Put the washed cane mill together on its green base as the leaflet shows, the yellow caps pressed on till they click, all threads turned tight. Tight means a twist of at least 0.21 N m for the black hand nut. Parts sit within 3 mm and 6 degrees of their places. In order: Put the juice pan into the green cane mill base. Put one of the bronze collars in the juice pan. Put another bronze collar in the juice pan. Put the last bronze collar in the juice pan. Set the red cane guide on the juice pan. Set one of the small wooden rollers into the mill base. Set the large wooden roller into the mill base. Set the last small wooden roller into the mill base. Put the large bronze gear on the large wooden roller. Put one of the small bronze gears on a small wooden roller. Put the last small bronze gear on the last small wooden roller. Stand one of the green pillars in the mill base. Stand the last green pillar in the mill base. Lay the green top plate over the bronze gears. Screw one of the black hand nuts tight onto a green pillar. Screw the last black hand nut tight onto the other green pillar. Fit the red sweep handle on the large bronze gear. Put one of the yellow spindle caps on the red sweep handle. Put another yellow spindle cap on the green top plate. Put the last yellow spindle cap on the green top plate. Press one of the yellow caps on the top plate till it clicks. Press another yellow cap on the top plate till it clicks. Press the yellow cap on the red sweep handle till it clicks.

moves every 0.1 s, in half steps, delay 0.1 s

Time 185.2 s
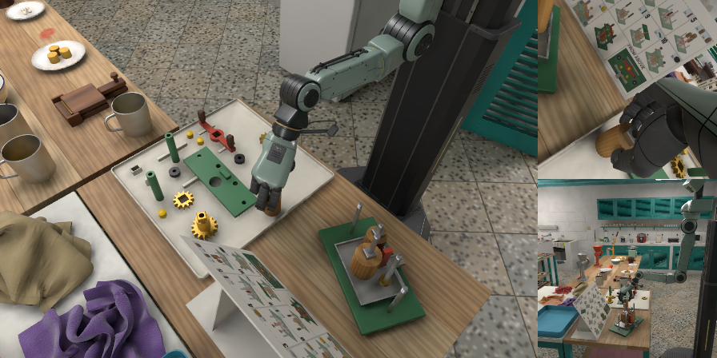C552 R502688386487599505461500408039t520526648i531584649m508585649r487548579e586627464

R500468500t501518496i499491498m499491497r500500497
R502436499r500500497
R512404490500502500500r500500497
R528384477500506500500r500501497
R554392455500508500500
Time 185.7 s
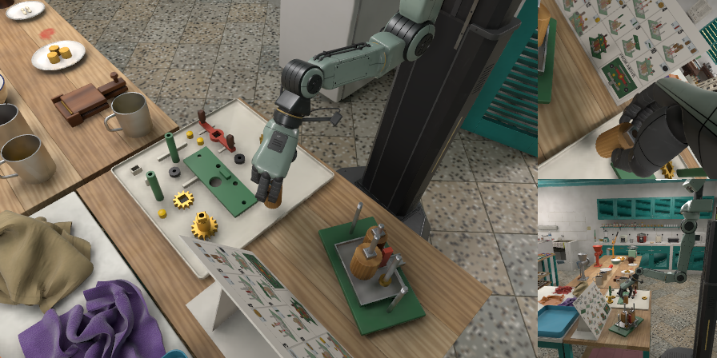C552 R503675385487599505460500408038t520527648i531583650m508584649r487549573e586627464

R576412437502510499500r500501497
R586424427502512499500
R588428426500514500500r500501497
R591436427499514498500
R591446424499512498500
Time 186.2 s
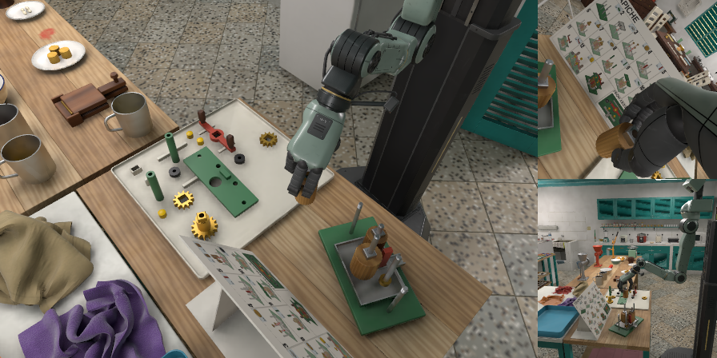C552 R523651369487599507451500413038t520527648i531583650m508584649r487550569e586627459

R595460422500512500500r500501499
R596470421500514500500
R600480418499514498500
R601490417501514497500
R589514428501512497500
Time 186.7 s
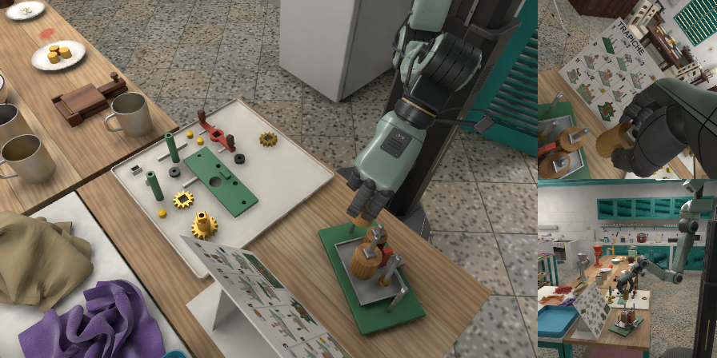C552 R549640348488599508440500420038t520527648i531583650m508584649r487551567e587624444

R570540443499510498500
R540552467
R514548489
R499532503
hold
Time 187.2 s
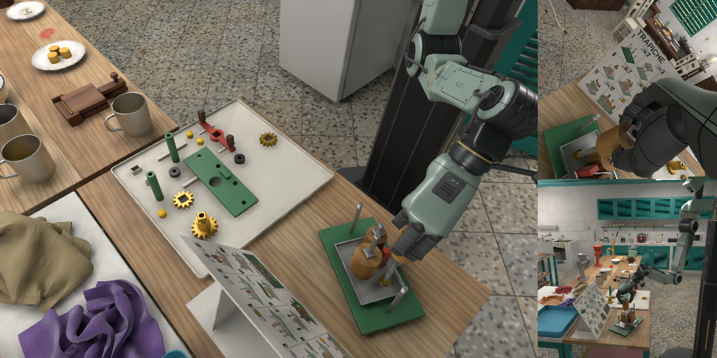C552 R565650335490599510434500425038t520527648i531583650m508584649r487551567e591622436

R498500501
hold
hold
R498502501
R499506503499502498500
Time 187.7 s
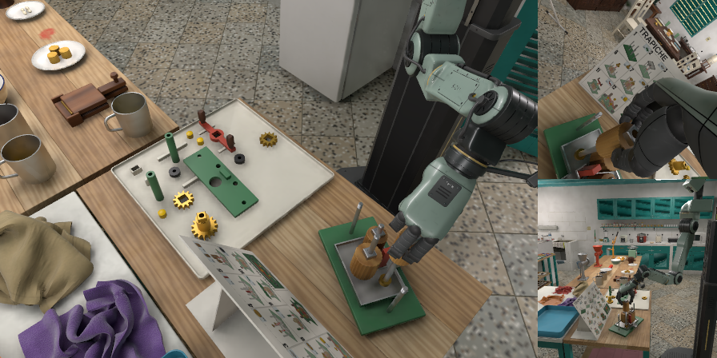C552 R565652335490599509434500425038t520527648i531583650m508584649r487551567e591622437

R499508503
R500508500
R500510500
R500510500
hold
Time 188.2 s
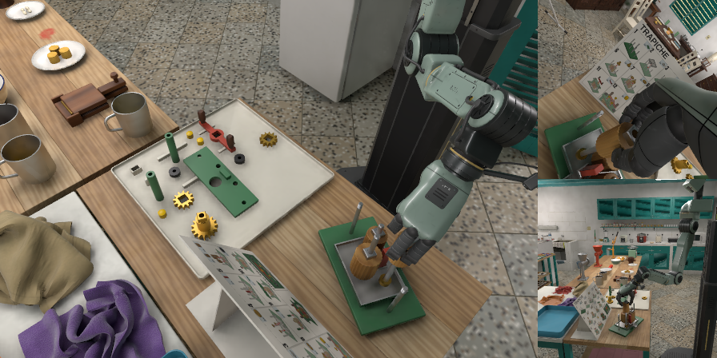C552 R565654335491599509433500426038t520527648i531583650m508584649r487551567e591622438

hold
hold
R501526502
R500554500
R500568500
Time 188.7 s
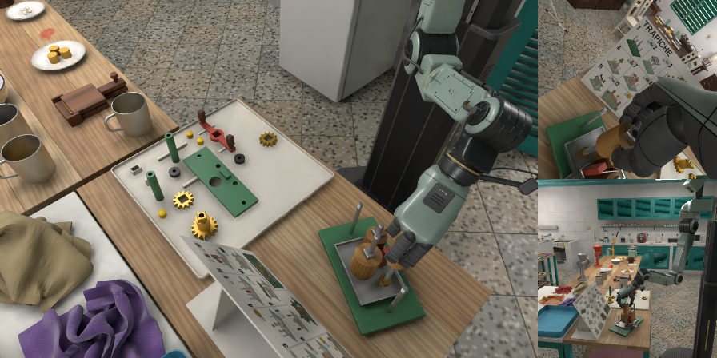C552 R565659335491599509433501426038t520527648i531583650m508584649r487551567e591623438

R500572500
R501574502
R501570502
R500552500
R500530500
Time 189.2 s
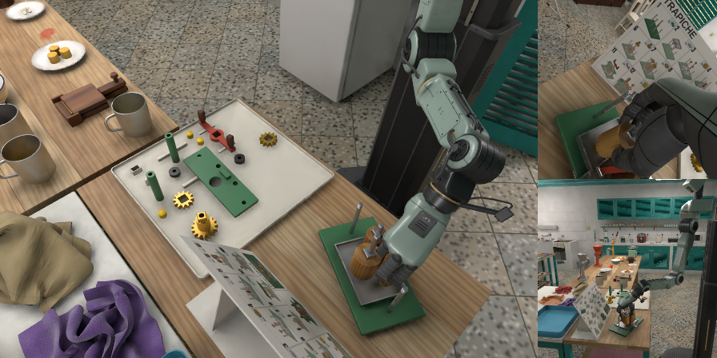C552 R565678335491599509433501426038t520527648i531583650m508584649r487551567e591623441

R500512500499500498500
hold
hold
hold
Rt500513498i499493499m500493499
Rt500505500i500498500m500498500
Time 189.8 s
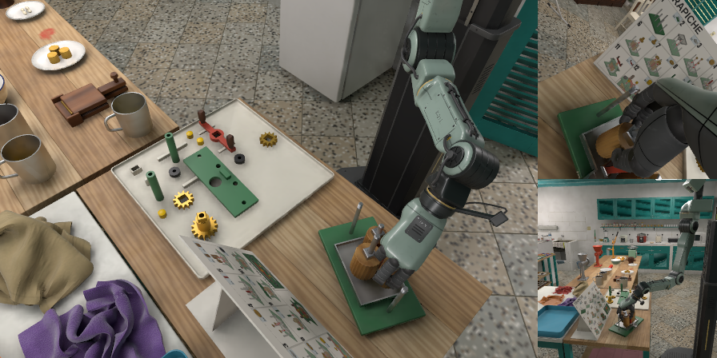C552 R565681335491599509433501426038t520527648i531583650m508584649r487551567e591624442

Rt500499500i500501500m500501500
R500494500
R500474500i500501500
R500448500t500502500i500499500m500499500
R498418501
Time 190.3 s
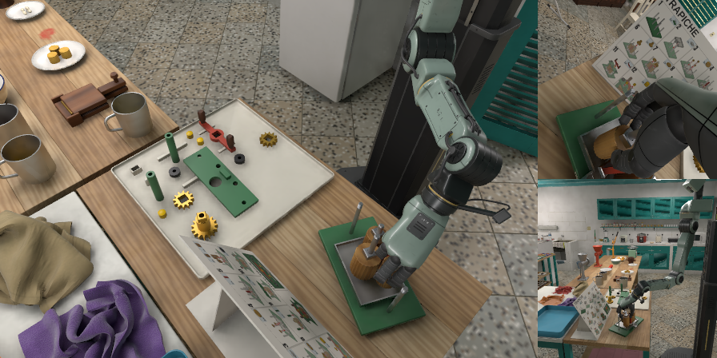C552 R565677335491599509433501426041t519525648i531585650m508586649r487551567e591624442

R491400504i500501500r500499504
R458410516m500501500r500497507
R417434530499502498500t500499500i500502500r500498509
R387464540498502497500r500498507
R375486543498502497500m501501500r500500505
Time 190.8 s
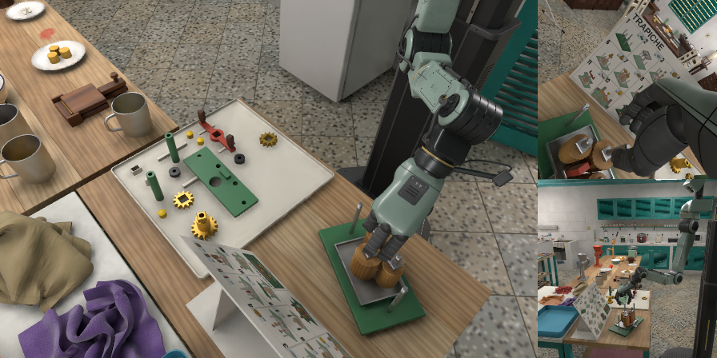C552 R552655339492599507433500426040t520526648i531585650m508586650r487549575e589623441

R372496545498504497500r500500503
R374500544r500500502
R374508544497502499500
R374514544497502499500r500500501
R375522543496504498500
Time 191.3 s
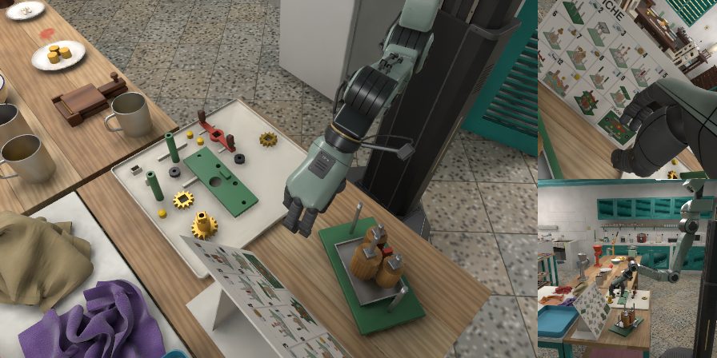C552 R517656351496600505431501427041t519526648i531586650m509586650r487548579e580623445

R375530543
R378538544497502499500
R381544541497502499500
R383548540497504499500
R383550540496504501500
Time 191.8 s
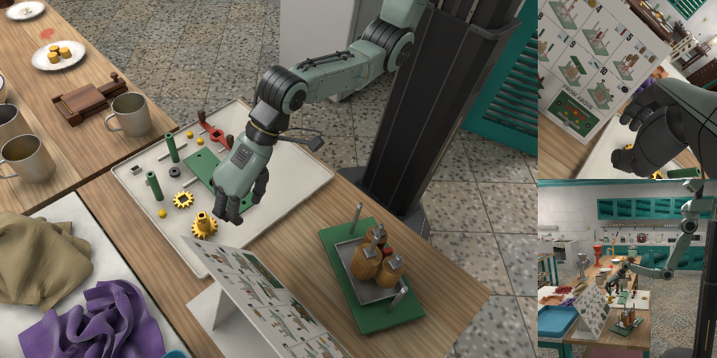C552 R484666363499600503430501429041t519526648i531586650m509586650r487548580e567621444

R387550540496502501500
R400550534497502499500
R436548523
R474544507
R496526501
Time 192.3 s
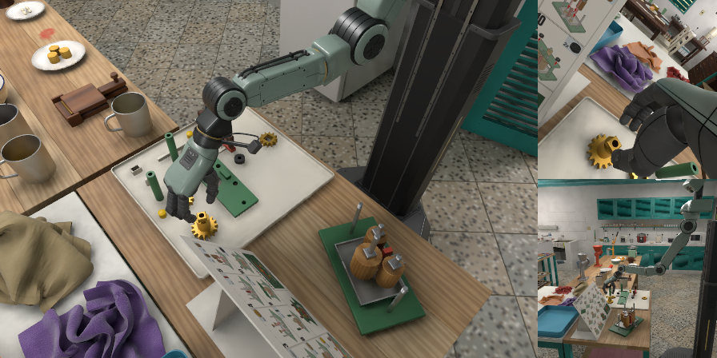C552 R459679372501600500429501430041t519526648i531586650m509586650r487549580e550614442

R503506498
hold
hold
hold
hold
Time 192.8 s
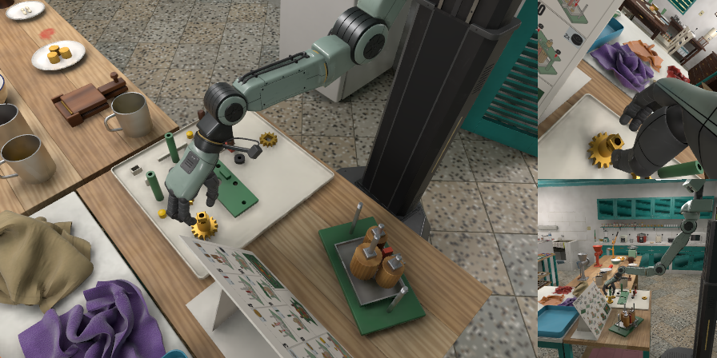C552 R459681372500600500429500430041t519526648i531586650m509586650r487549580e550614442

R502502499
hold
hold
R499500498
hold
hold
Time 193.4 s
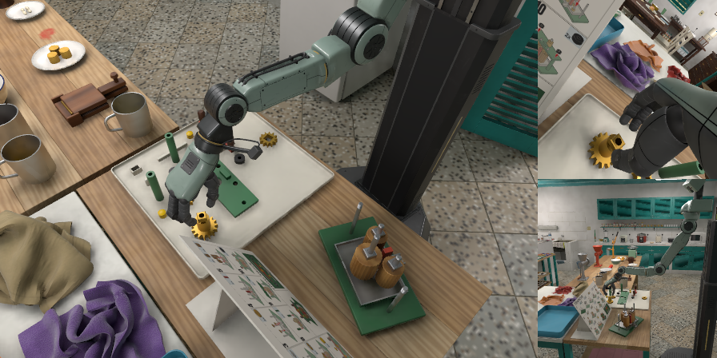C552 R459681371500600500429500430041t519526648i531586650m509586650r487549580e550614442

R501520502
R501542502
R499546503
R498538501t500501500i500499500m500499500
R500526500t500505500i500496500m500495500
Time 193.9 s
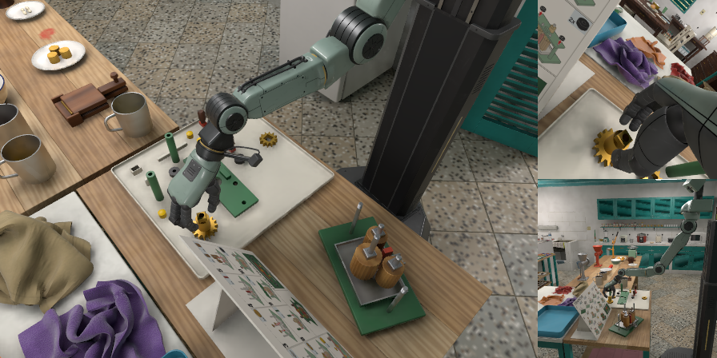C552 R459688372500600500429500430041t519526648i531586650m509586650r487549580e549613441

R502514499t500508500m500492500
R500506500t500504500i500496500m500495500
Rt500503500i500496500m500495500
R500500500t500498500i500496500m500497500
Ri500496500
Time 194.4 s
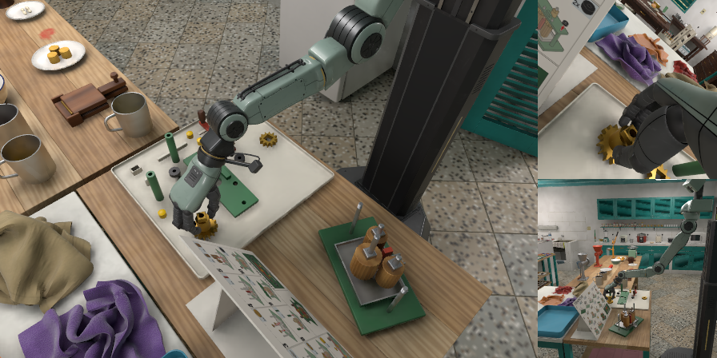C552 R459692372500600500429500430030t520532649i531581650m508580650r487549580e548612440

Rt500506499i500498500m499498499r500500499
Rt501513497i499497499m499495498r500500496
Rt501509498i499499499m500497498
Rt500508498i499497499m500495498r500500496
Rt500509498i500496499m500494498r500500497
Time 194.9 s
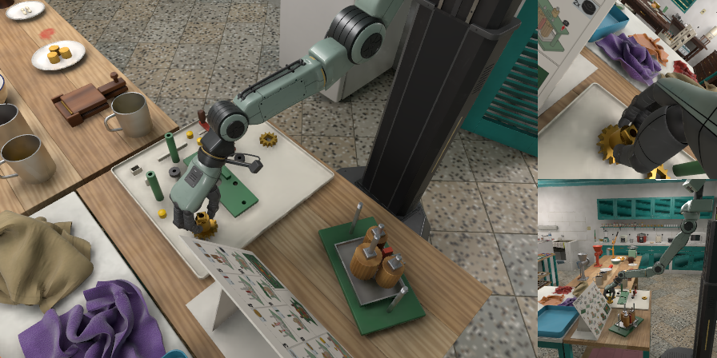C552 R459692372500600500429500430025t520534648i530577649m508578649r487549577e548612440

R500494500t500511498i500495499m500493498r500500497
R503472501t500513497m500493498r500500497
R509448496t500514497i499495499m500492498r500501497
R541440485t500515496i499494499m499490497r500501497
R576442477t501517495i499494498m499489495r500501497
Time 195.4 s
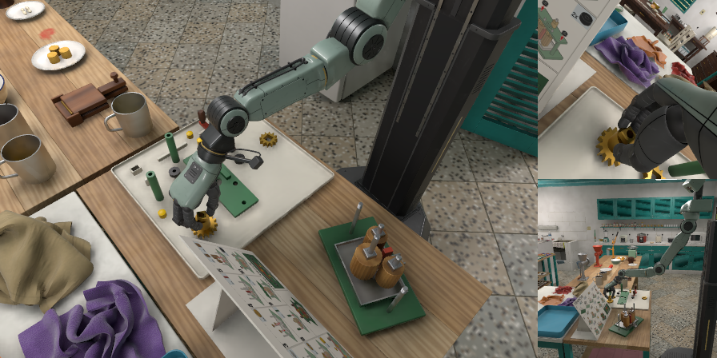C552 R460687371500600500428500430023t520535648i531576649m508578650r487549572e550614441

R599454472t501512496i499494498m500492497r500501497
R604454466t501507498
R582466473t499487505i501505503m501505504r500498511
R540486488t499488506i502504503m500503504
Rt499492504i501502502m500501503
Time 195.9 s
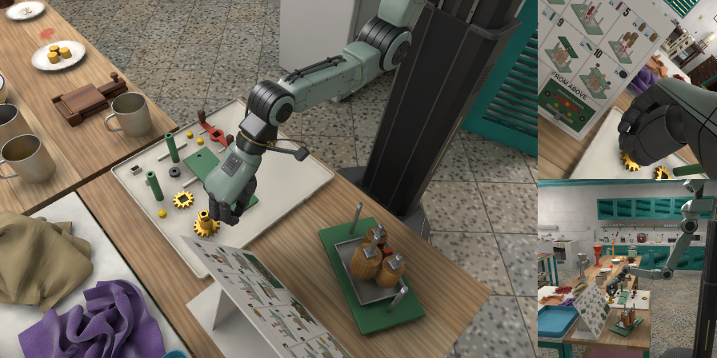C552 R483673364499600500428499430000t521551644i529569648m508567647r487549570e566621445

Rt499502501i500496500m500497501
Rt500505500i500495500m500495500
Rt500505500i500496500m500495500
Rt500504500i500495500m500495500
Rt500504500i500495500m500496500
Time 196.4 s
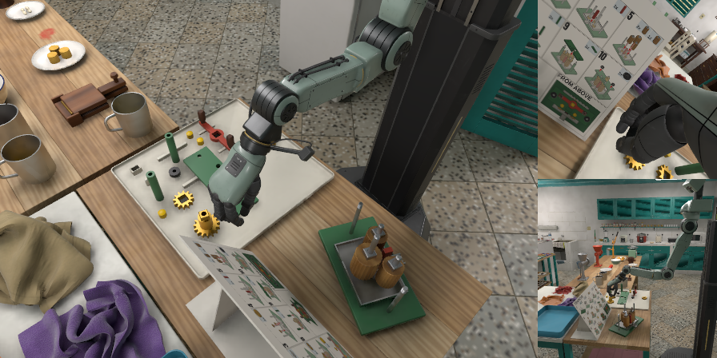C552 R484673364500600500428500430002t520546649i531568650m508565650r487548580e566621445

Rt500503500i500495500
Rt500504499i500498499m500497499r500501499
Rt501512496i499495498m499493497r500500497
Rt502519493i498492496m499491495r500500496
R497496502500496500500t501510497i499496499m499495498
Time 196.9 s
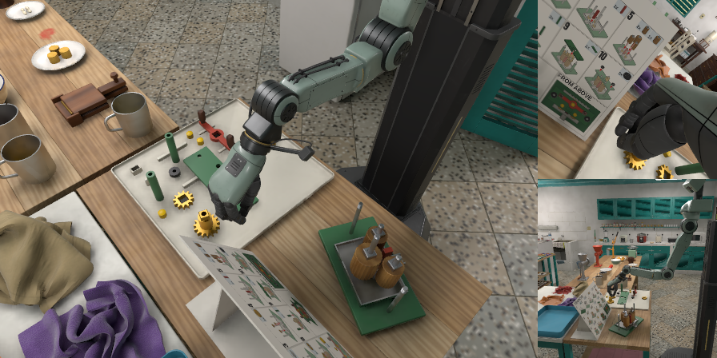C552 R484673364500600500429500430000t520550648i531563649m508561650r487549579e566621445

R486492504500484500500t500501499i500499500m500499499r500500496
R475486509500470500500
R464482514500458500500r500500497
R459478517500452500500r500501498
R456476517500448500500t500503500i499499500r500502499
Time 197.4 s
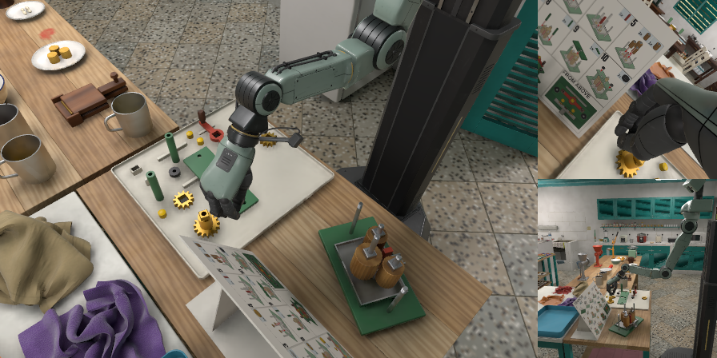C552 R479671366499600501445500417000t520550648i531562650m508561649r487548573e561619445

R457478518500448500500
R457478518500448500500
R459478517499448498500t500503499
R458476516499450498500m500499500
R460478516502454499500r500499501
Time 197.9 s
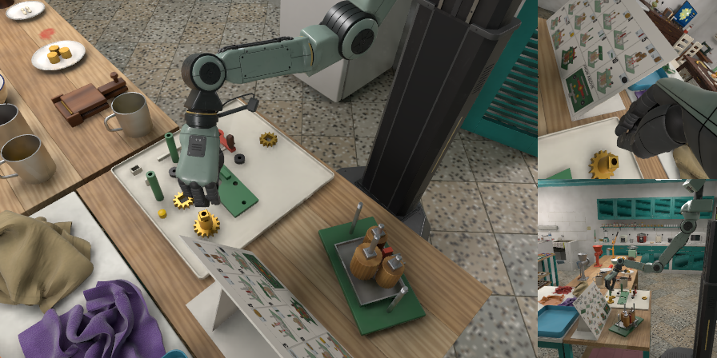C552 R467665370499600500491500400000t520550649i530563650m508561649r487550572e541609442

R470484512502466499500
R483488506500478500500m500498499
R493494504500488500500
hold
R500500500
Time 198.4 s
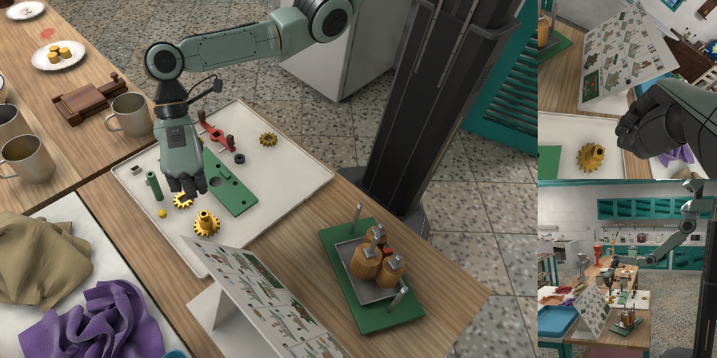C552 R460661373500600500520500402000t520550648i530563650m508561650r487549573e527597438

hold
R500502500
R500512500e503516501
R500528500e503532501
R502542499e503544501
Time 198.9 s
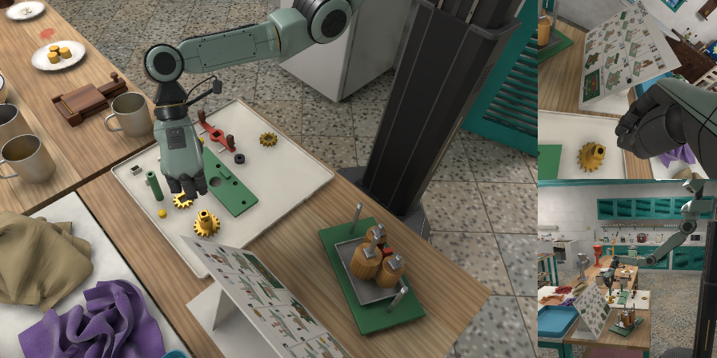C552 R460663373500600500520500402000t520550648i530563650m508561650r487549573e527598438

R500550500e502544499
R500554500e500544500
R499550498e500544500
R500546500e502544499
R500536500e503544501
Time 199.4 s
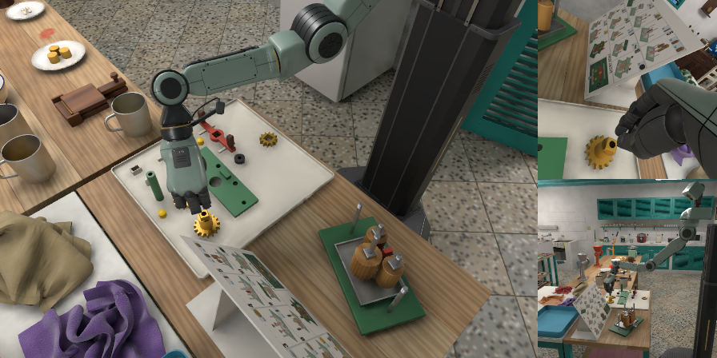C552 R460677373500600500520500402000t520550648i530563650m508561650r487549573e527610438

R500522500e503538501
Re503518501
hold
hold
hold
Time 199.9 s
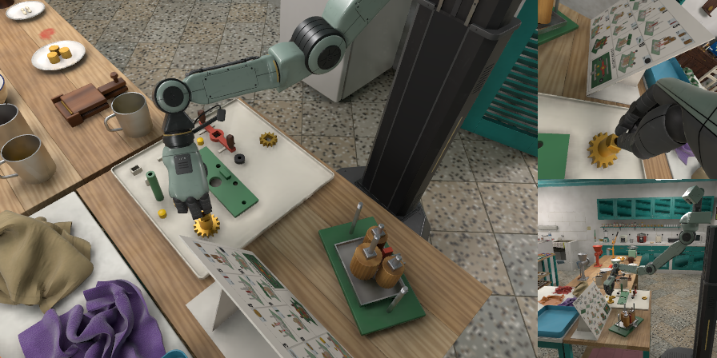C552 R460681373500600500520500402000t520550648i530563650m508561650r487549573e527617438

hold
R498502501t500501500i500500499m500500499
Rt500492501i501509501m500509501r500500502
R498502501t500481500i502516500m500519501r500499505
Rt500477500i500518500m500522500r500499506
R500500500i500516500m500517500
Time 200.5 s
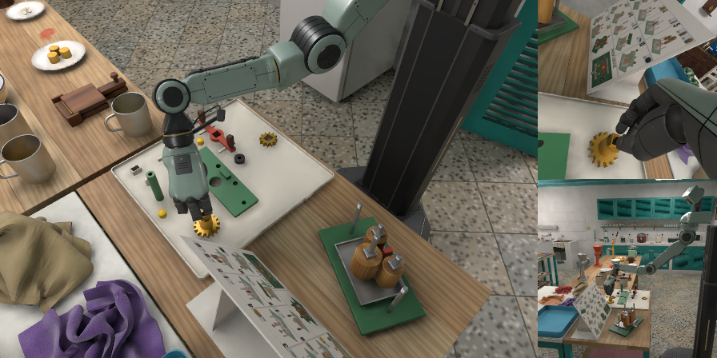C552 R460681373500600500520500402007t520544649i531570650m508570650r487549575e527617438

Ri499510500
Rm500503500
hold
R500500500500502500500
R500500500500508500500
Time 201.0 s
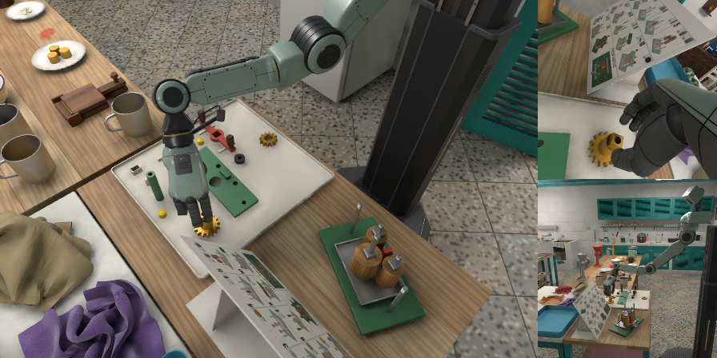C552 R460681373500600500520500402041t520526649i531586650m508586650r487548580e527617438

R503500501500514500500
R503500501500514500500
R502498499498512501500
hold
hold
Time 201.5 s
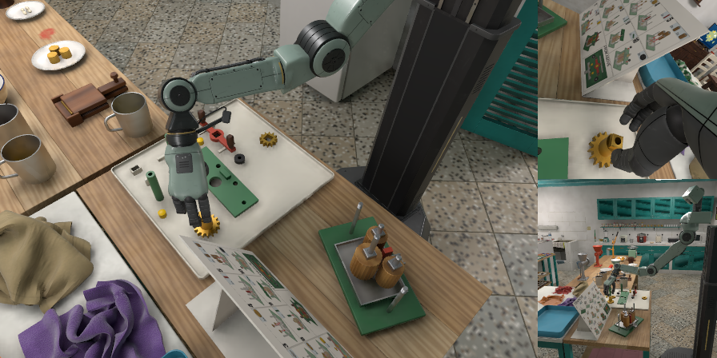C552 R461681373500600499509499400041t520526649i531586650m508586650r487548580e530621440

hold
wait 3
R499500503
hold
hold
hold
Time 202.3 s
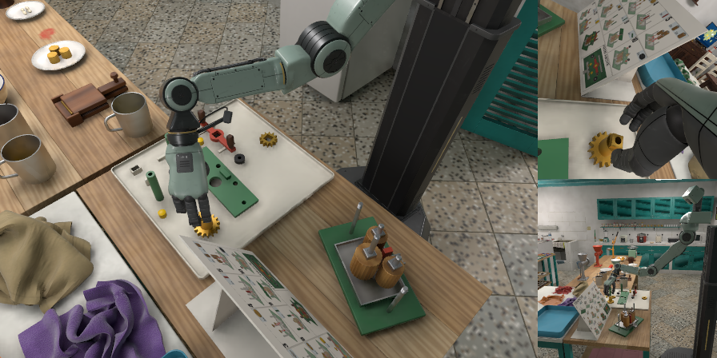C552 R460681374500600499509499400041t520526649i531586650m508586650r487548580e531621440

R500518500
R500538500502500499500
R499544498
R499540498
R500530500
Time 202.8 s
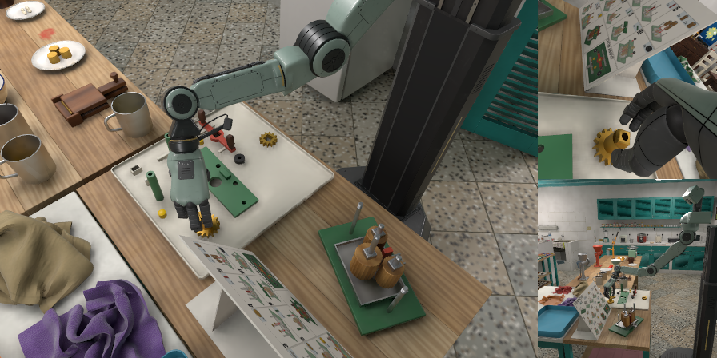C552 R460687373500600500509500400041t520526649i531586650m508586650r487548580e530620439

R501518502
R500508500
hold
hold
Rt500503500i500498500m500498500
Rt500506500i500495500m500495500
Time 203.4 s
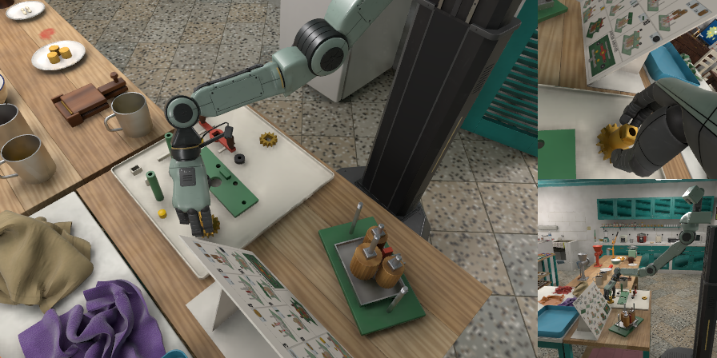C552 R460692373500600500509500400041t520526649i531586650m508586650r487548580e529619439

Ri500495500
Rt500504500i500495500m500495500
Rt500504500i500495500m500495500
Ri500495500m500495500
Rt499504500i500494500m500499500
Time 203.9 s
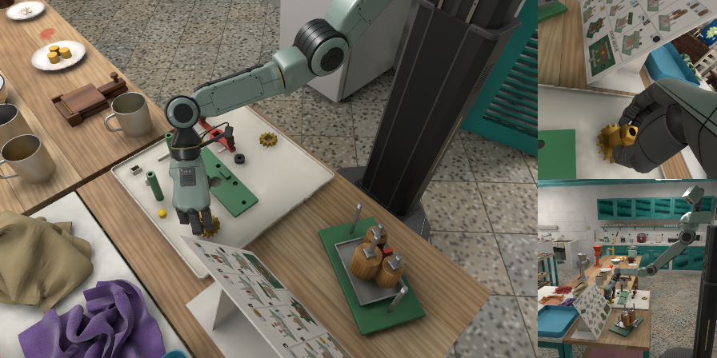C552 R460692373500600500509500400028t520533649i531580650m508580650r487548580e529619439

Rt500505499i500497499m500497499
R501500502t501517495i499492497m500491496r500501497
Rt503528490i498487495m499486494r500500496
Rt502521493i498490497m499489496
Rt502522493i498489497m499488496r500500497
Ri498488497r500500497
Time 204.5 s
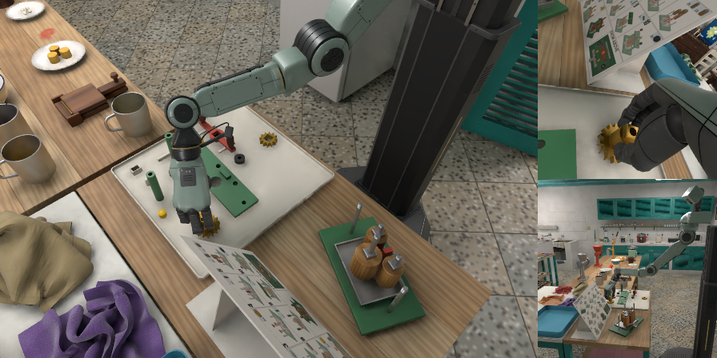C552 R460692373500600500509500400022t520536648i531577650m508578649r487548576e529619439

Rt502523493m500487496r500500497
Rt502523492m500487495r500500497
R500496500t502525492i498487496r500501497
R500478500r500501497
R506458498t503527490i498486495m500486494r500501497
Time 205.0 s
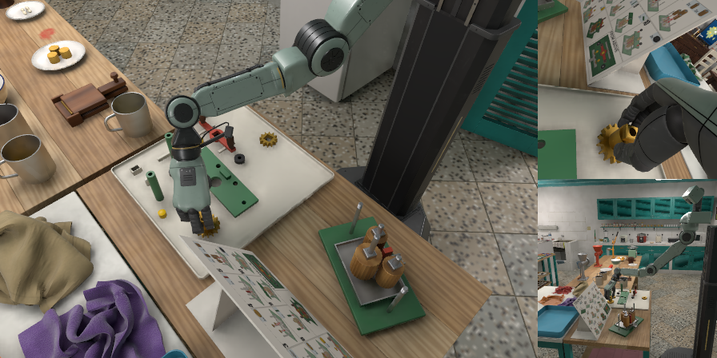C552 R460692374500600500509500400022t520536648i531577650m508577650r487549572e529620439

R533456488t503530489i497485495m500485494
R562462479501502502500t503531488m500484493r500501498
R578472473r500502499
R581476471500502500500i497484495
R570484476
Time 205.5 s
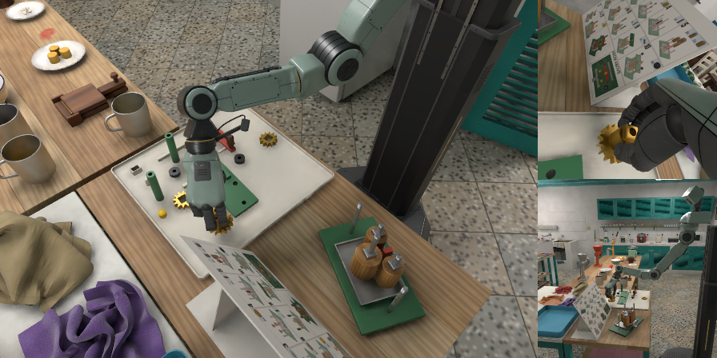C552 R472683370499600500508500400022t520536648i531577650m508577650r487551568e540628440

R547488484
R526492493
R509496496499500498500
R502498499
hold
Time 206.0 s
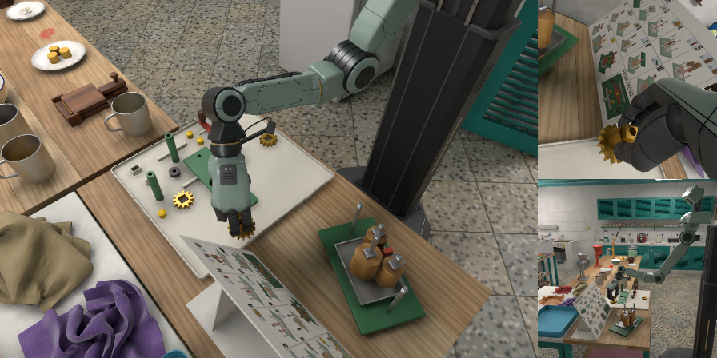C552 R483681366499600500507500400022t520536648i531577650m508577650r487552568e549633441

hold
R501492502
R501480502e500482500
R500464500e500464500
R500450500e499456498
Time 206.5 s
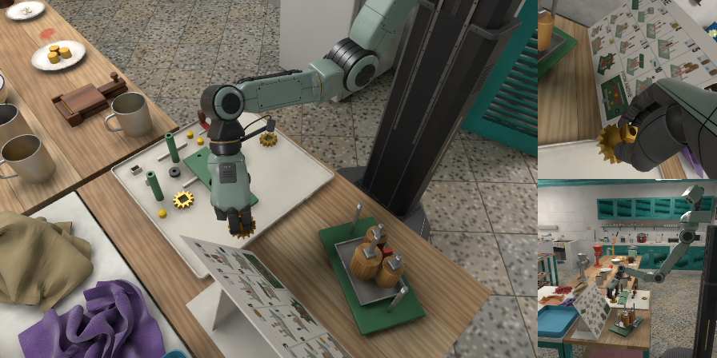C552 R483678366500600500507500400022t520536648i531577650m508577650r487552568e549632441

R503444501e499458498
R500448500e499458498
R500456500e500458500
R501458502e500458500
R501460502e500458500
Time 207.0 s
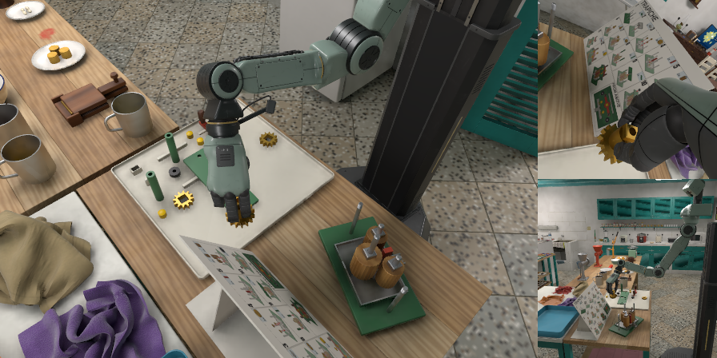C552 R483665366500600500507500400022t520536648i531577650m508577650r487552568e548620441

R500470500t504530489r499500499e500462500
Re500480500
hold
hold
hold
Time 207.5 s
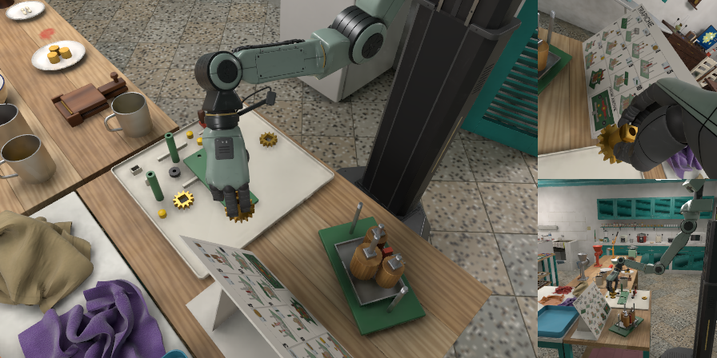C552 R483661366500600500507500400022t520536648i531577650m508577650r486552567e549613441

hold
R528486491
R557476482500502500500
R589470471
R610464464500502500500
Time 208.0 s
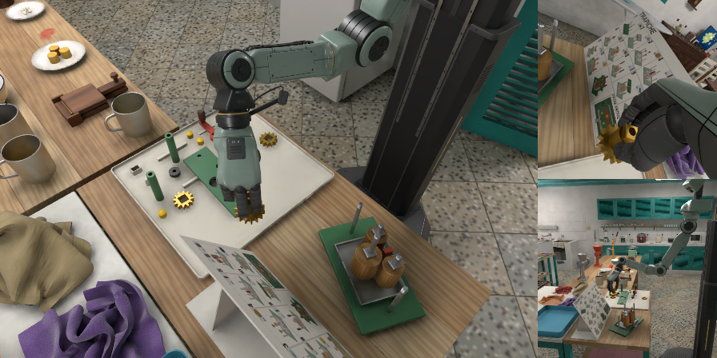C552 R491658363500600500506500400022t520536648i531577650m508577650r486552567e553615441

R618460461
R616460463499502498500
R618460461499502498500
R618462461499502498500
R615462461499502498500
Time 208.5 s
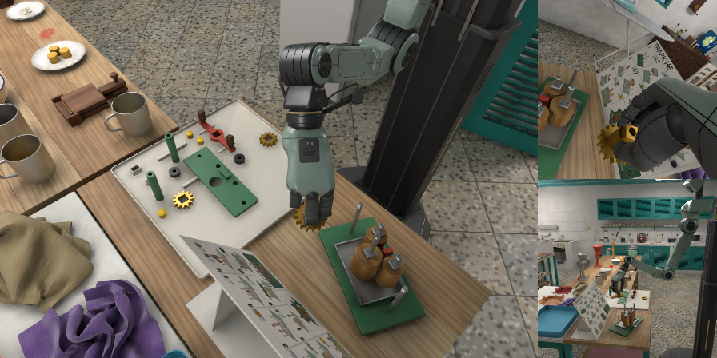C552 R524648352499600500504500400022t520536648i531577650m508577650r486552567e569621443

R615462461499502498500
R609470465499502498500
R595486469
R555510481
R516528495
